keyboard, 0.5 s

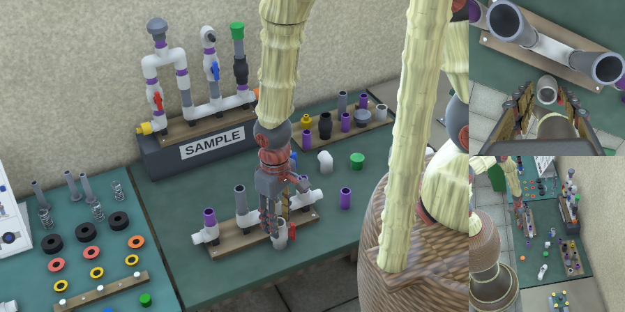R 19 999 914, 0 100 -1, 67 1 75, 47. Base. Camera 1087, -6 65 76, 100 9 0

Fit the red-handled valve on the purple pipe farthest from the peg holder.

> f1 x46
